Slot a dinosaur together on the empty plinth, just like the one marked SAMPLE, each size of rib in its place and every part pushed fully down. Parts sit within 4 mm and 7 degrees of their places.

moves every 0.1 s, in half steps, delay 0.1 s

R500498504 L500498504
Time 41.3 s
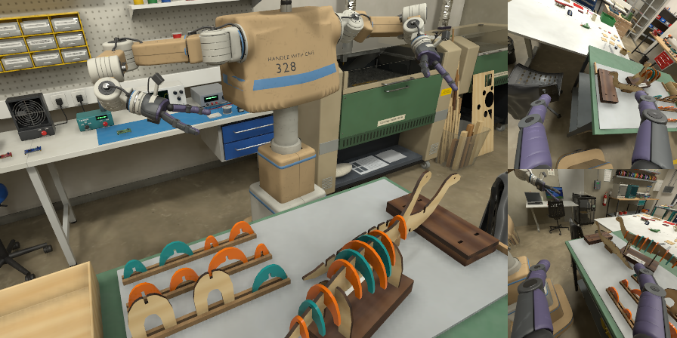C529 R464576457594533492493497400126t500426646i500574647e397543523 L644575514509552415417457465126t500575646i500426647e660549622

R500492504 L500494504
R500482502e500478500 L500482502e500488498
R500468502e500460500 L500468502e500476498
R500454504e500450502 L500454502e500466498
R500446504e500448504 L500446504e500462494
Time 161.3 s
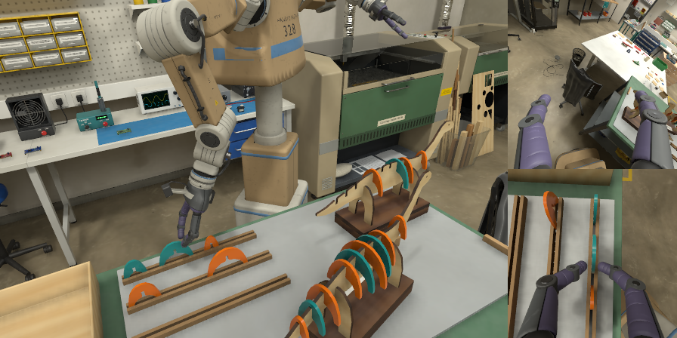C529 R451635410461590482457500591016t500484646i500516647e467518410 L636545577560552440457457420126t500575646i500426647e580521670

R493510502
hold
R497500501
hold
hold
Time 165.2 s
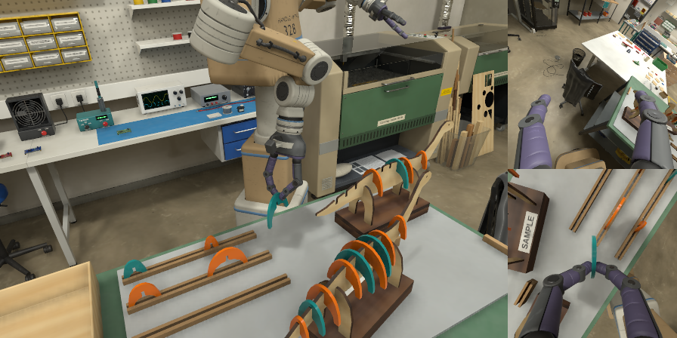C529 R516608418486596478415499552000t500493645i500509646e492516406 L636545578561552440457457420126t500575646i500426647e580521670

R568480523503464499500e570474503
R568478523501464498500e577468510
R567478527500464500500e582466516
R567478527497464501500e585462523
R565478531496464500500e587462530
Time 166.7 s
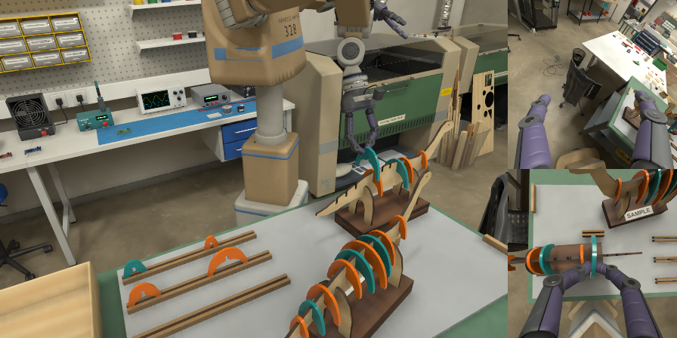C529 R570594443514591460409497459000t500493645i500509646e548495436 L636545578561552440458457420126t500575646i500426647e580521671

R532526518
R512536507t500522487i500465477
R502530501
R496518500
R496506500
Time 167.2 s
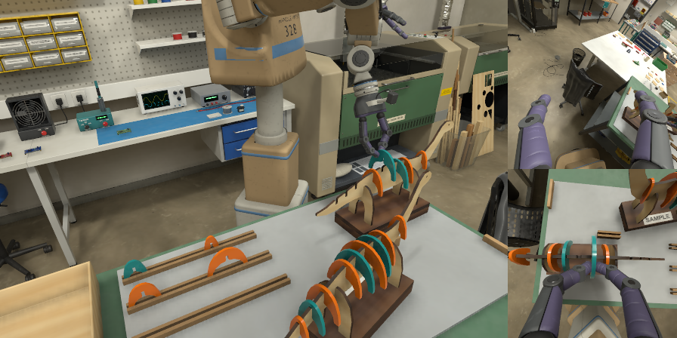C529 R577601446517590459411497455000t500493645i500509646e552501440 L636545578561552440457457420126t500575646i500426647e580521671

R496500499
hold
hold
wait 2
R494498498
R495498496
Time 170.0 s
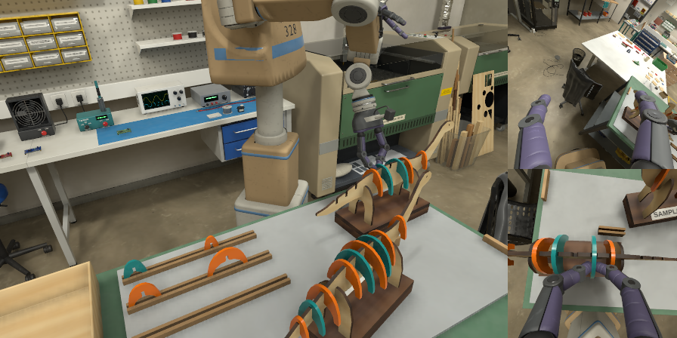C529 R577610446517590459411496454000t500493645i500509646e553508441 L636545578560552440457457420126t500575646i500426647e580521671

R496498499t500519490i500469481
Rt500508496i500486493
Rt500499500i500501500
Rt500497500i500503500
Rt500496500i500504500
hold
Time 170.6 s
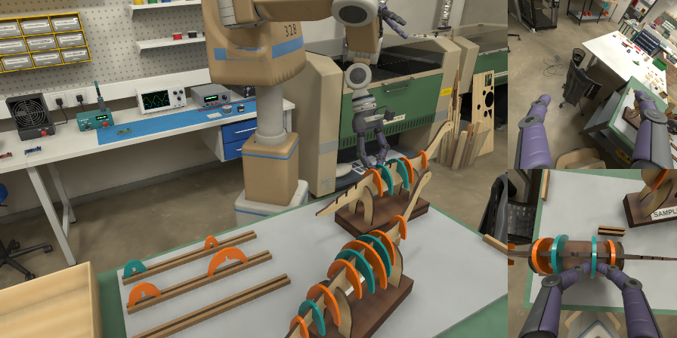C529 R577610446517590459411496454006t500490646i500512646e553508441 L636545578560552440457457420126t500575646i500426647e580521671

hold
hold
Ri500501500
R492484504
R486468510
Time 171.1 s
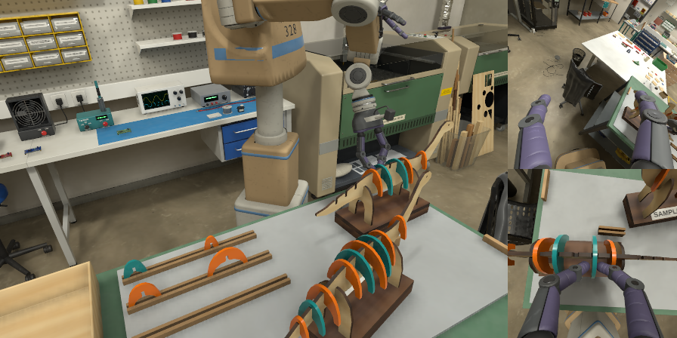C529 R576608447517590459411497454010t500488646i500514646e553507441 L636545578560552440457457420126t500575646i500426647e580521671

R470464506500502500500t500498500
R451470494500506500500
R433484479502518501500t500498500
R423496467506528502500
R426504464507534503500t500499500e469498458
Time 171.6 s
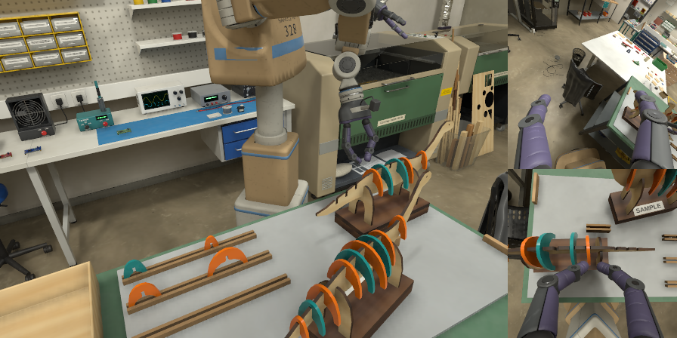C529 R563603444513591460406497465012t500486646i500514646e549503435 L636545578560552440457457420126t500575646i500426647e580521671

R431508463508538501500e466498459
R438510466506538500500e468506465
R438512466506538500500
R438512466506538500500
R440510467504538500500
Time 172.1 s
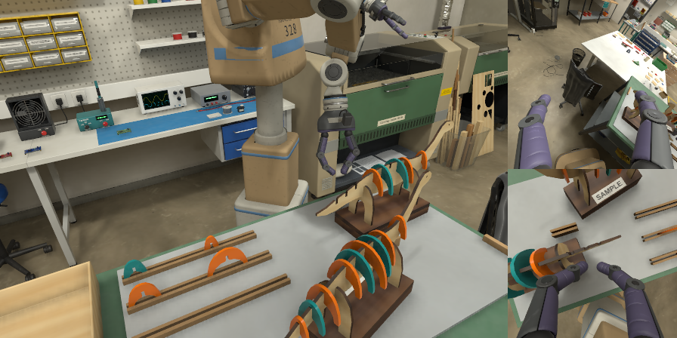C529 R546607435499593464400499499013t500485646i500514646e539504424 L636545578560552440457457420126t500575646i500426647e580521671

R438510466503538499500
R438512466503538499500
R438512466502538501500
R440510467500538500500
R440510467500538500500
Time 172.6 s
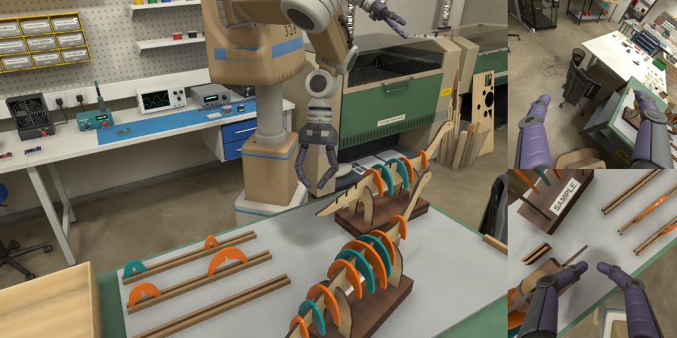C529 R530610426487594468406499534013t500485646i500514646e524507414 L636545578560552440457457420126t500575646i500426647e580521671

R438510466498538499500e433522468
R438512466497538501500e434520475
R438512466497538501500
R440510467496538500500e438514483
R437510468495538502500e437518487
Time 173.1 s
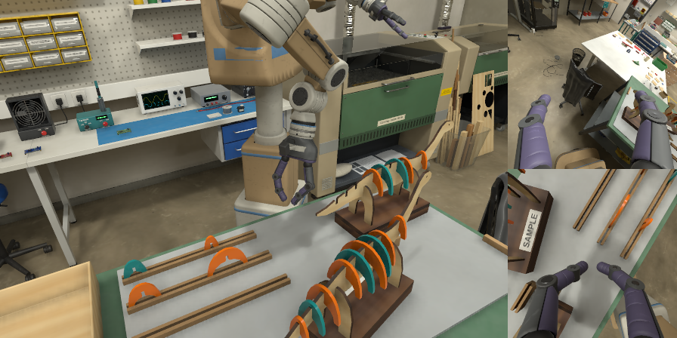C529 R514614417476593473424500565013t500485646i500514646e506512407 L636545578560552440457457420126t500575646i500426647e580521671

R439512469496536505500e446514490
R442512467496536505500e448516496
R436518465496536505500e444516496
R429522462496536505500e436520499
R431530463497528503500e444520502
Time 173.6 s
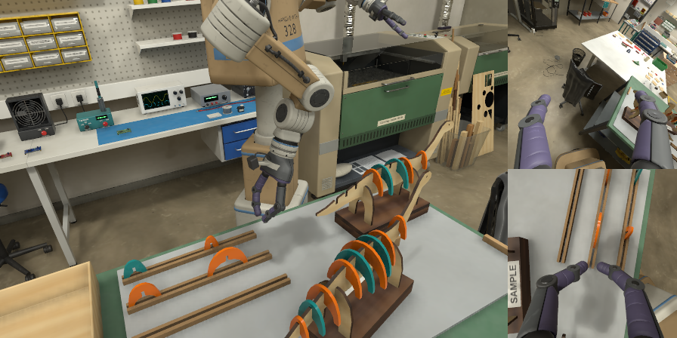C529 R497619407464591480450499587013t500485646i500514646e490516406 L636545578560552440457457420126t500575646i500426647e580521671

R434536466497518503500e453524506
R455534477
R476528489498502499500
R493516497
hold
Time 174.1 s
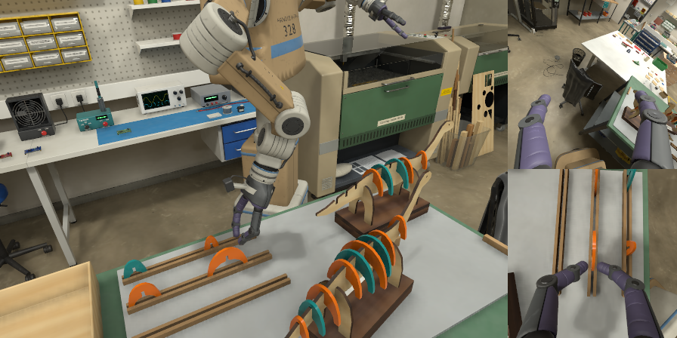C529 R487627402461590482458500591013t500485646i500514646e484520407 L636545577561552440457457420126t500575646i500426647e580521670

hold
hold
hold
hold
R499498504
R500498504
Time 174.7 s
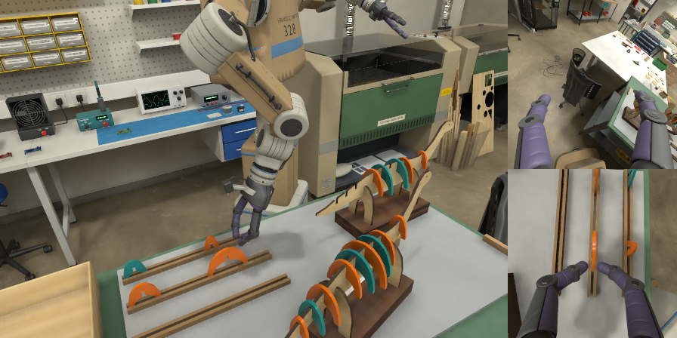C529 R487627402462590482457500590013t500485646i500514646e484520407 L636545577561552440457457420126t500575646i500426647e580521670

hold
hold
R494510500t500498500i500502500
R488522498
R484528496e501518503
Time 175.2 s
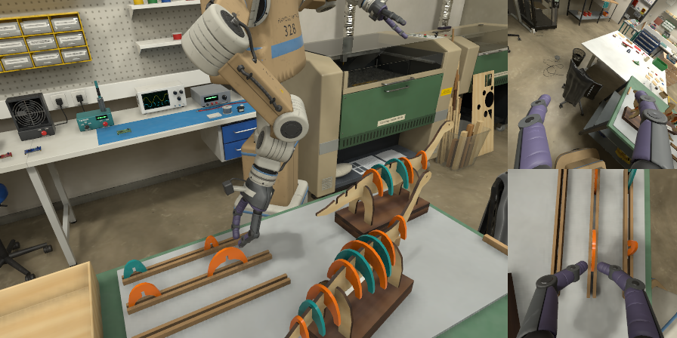C529 R486630402461590482458500591015t500484646i500516646e485521407 L636545578561552440457457420126t500575646i500426647e580521671

R484528496
R486520497
R493512497
hold
hold
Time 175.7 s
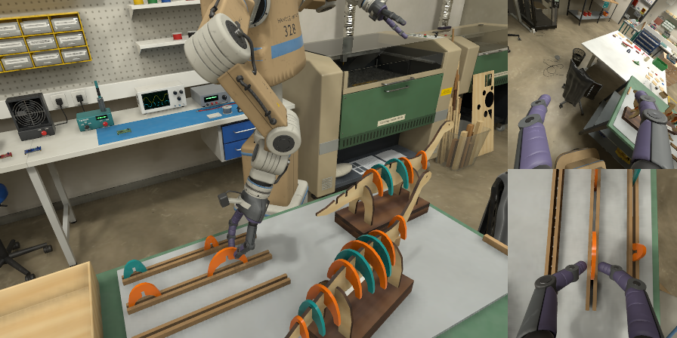C529 R484635401461590482457500590016t500483646i500516646e485524407 L636545577561552440457457420126t500575646i500426647e580521670

hold
Rt500504500i500496500
hold
Rt500504500i500496500
Rt500504500i500496500
Rt500504500i500496500
Rt500504500i500496500
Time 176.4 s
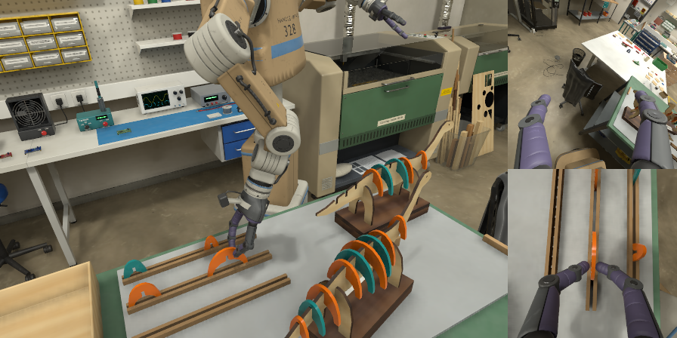C529 R484635401462591482457500590006t500489646i500511646e485524407 L636545577561552440457457420126t500575646i500426647e580521670

Rt500502500i500498500
Rt500508496i500487494
Rt500517491i500474485
Rt500523486i500465477
R499488502i500467478
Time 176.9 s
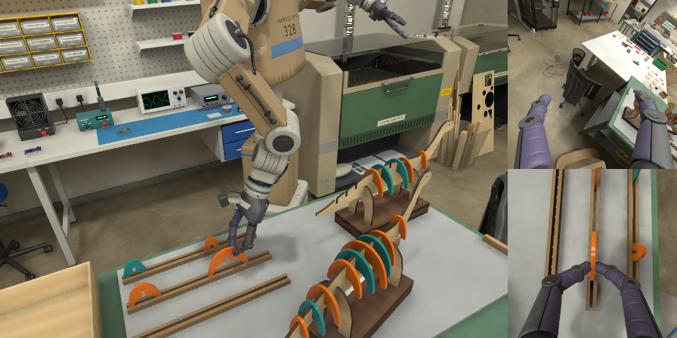C529 R483635401461590482457500590000t500492645i500508646e485524407 L636545577561552440457457420126t500575646i500426647e580521670

R499468504t500522487i500467479
R508450507500498500500
R524440515501496498500
R548440526501488496500
R568444536504478495500
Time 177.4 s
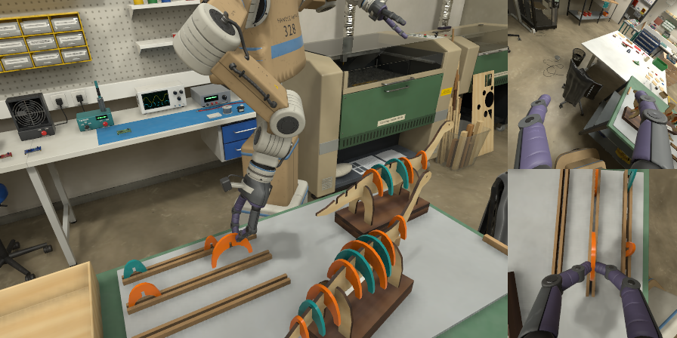C529 R489623404464591481454500589000t500492645i500508646e481519407 L635545577561552440457457420126t500575646i500426647e580521670

R577452540505470491500
R573460538508466490500
R568466536509464493500
R566470535509464493500e544488497
R568470536507464492500e552480498
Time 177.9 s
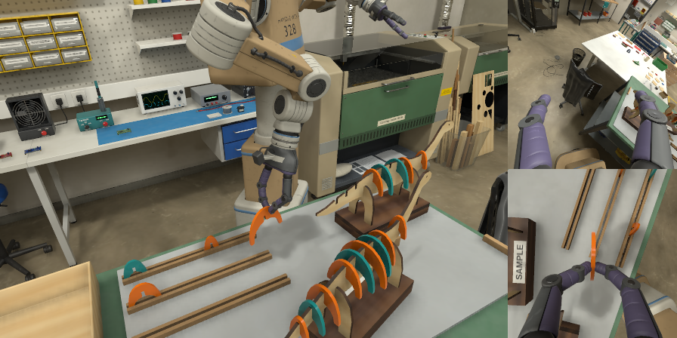C529 R509613413478595478429499570000t500492645i500508646e488517406 L636545578561552440457457420126t500575646i500426647e580521670

R568470536507462494500e558474498
R567470538508462496500e563474502
R568470536507464498500e568474506
R568470536504462500500e572468512
R568470536503462499500e580466519
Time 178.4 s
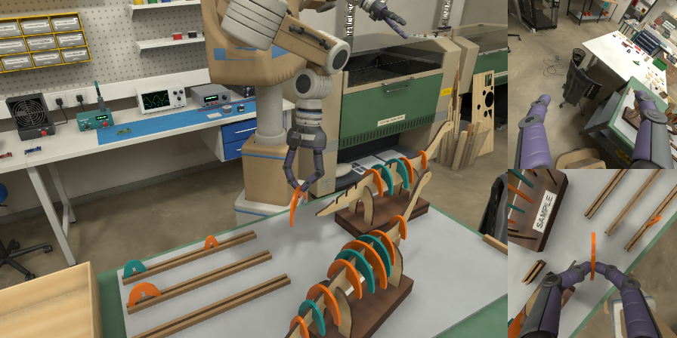C529 R528605423489597478409499541000t500492645i500508646e506510407 L636545578561552440458457420126t500575646i500426647e580521670

R568470536500462500500e584462527
R567470538499462502500e581462530
R569470539497462501500e581462539
R569470537496462500500e579462547
R566472535493462502500e575468552
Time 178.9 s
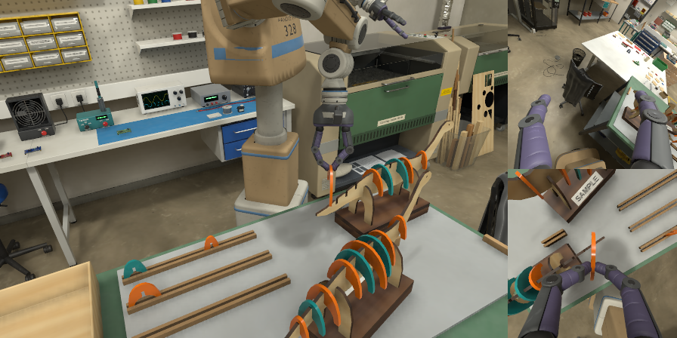C529 R547598432496596473400498507000t500492645i500508646e527499416 L636545578561552440458457420126t500575646i500426647e580521671

R566470535491464501500e568472553
R564472535490464498500e563464560
R562474534488464498500e558468562
R566476535488464498500e552480560
R569478537489464496500
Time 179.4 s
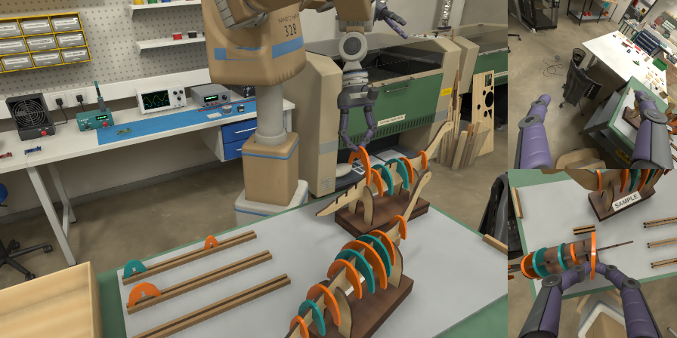C529 R568591443509592463405497470000t500492645i500508646e544491432 L636545578561552440458457420126t500575646i500426647e580521671

R571490538489468496500
R570508535491476496500
R557526530495484496500
R534540517497492497500
R511542504499496497500
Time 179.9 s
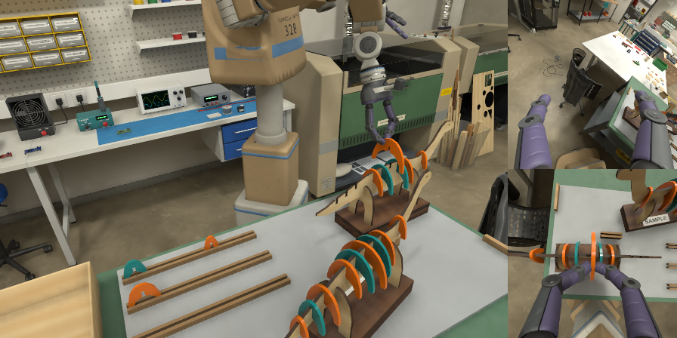C529 R583595450516590459411496455000t500492645i500508646e554496444 L636545578561552440458457420126t500575646i500426647e580521671

R500534500
R496520499
hold
hold
R496498499
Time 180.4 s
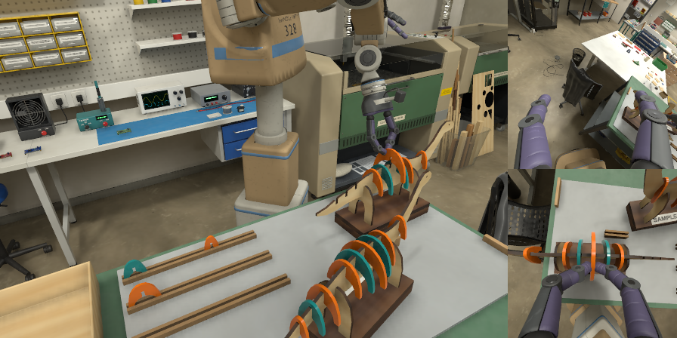C529 R583600450517590459411496454000t500492645i500508646e555500445 L636545578560552440457457420126t500575646i500426647e580520671

hold
R494500498501500498500
R494504498
R496506499501500498500
R496508499
R496508499501498498500
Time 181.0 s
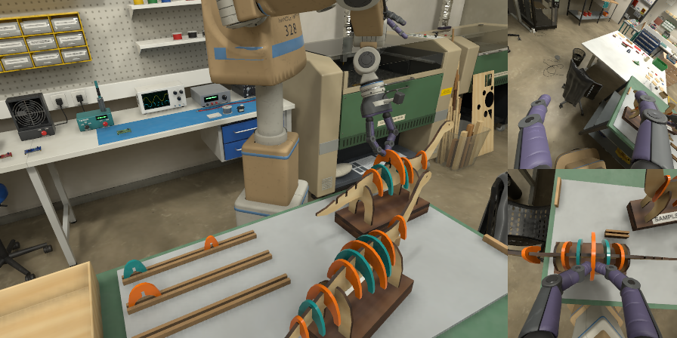C529 R583602450518590460411498454000t500492645i500508646e555502445 L636545578560552440457457420126t500575646i500426647e580521671

R496508499
R496508499
R496508499
R496508499
R496508499
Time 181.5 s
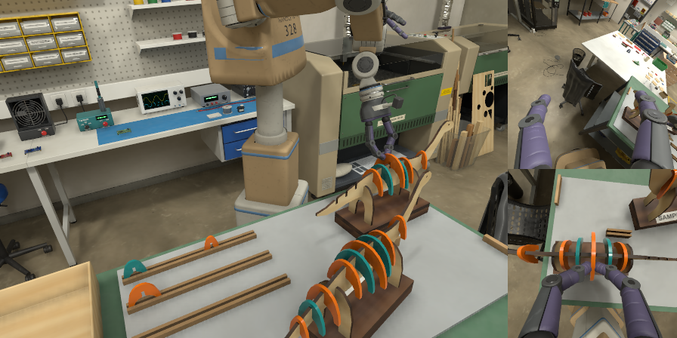C529 R583605450519590460412498453000t500492645i500508646e555504444 L636545578560552440457457420126t500575646i500426647e580521671

R496508499
R498508499
R498508499
R496506499
R496506499
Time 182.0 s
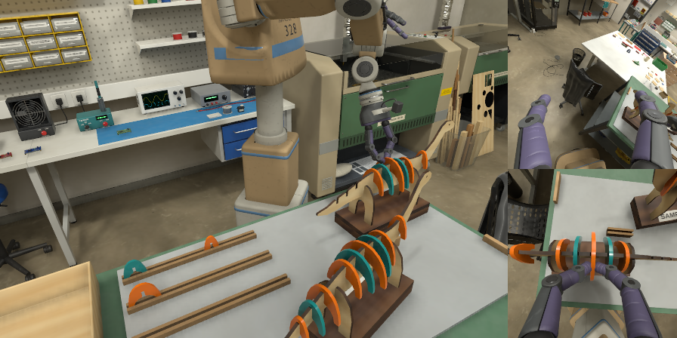C529 R583608450519590460412498453000t500492645i500508646e555506445 L636545578560552440457457420126t500575646i500426647e580521671

R498506499
R498504499
R496502499
hold
hold
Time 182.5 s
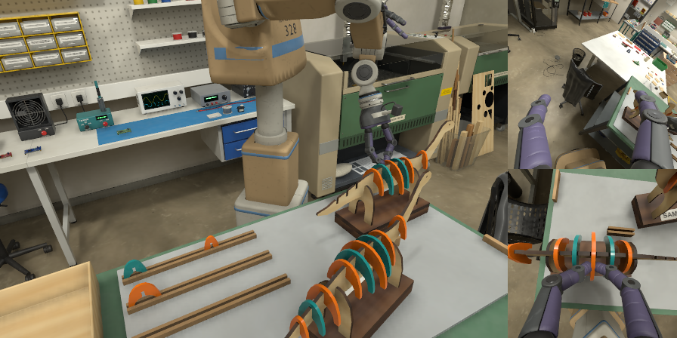C529 R583609450519590460412498453000t500493645i500508646e556507445 L636545578560552440457457420126t500575646i500426647e580521671

hold
hold
hold
R495498496
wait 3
Rt500511495i500482491
Rt500499500i500499500
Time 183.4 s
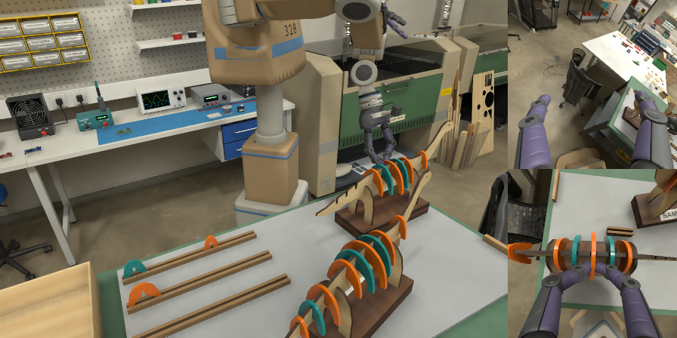C529 R583609450519590460412498453000t500492645i500508646e555507445 L636545578560552440457457420126t500575646i500426647e580521671

Rt500498500i500502500
Rt500497500i500503500
hold
hold
Ri500502500
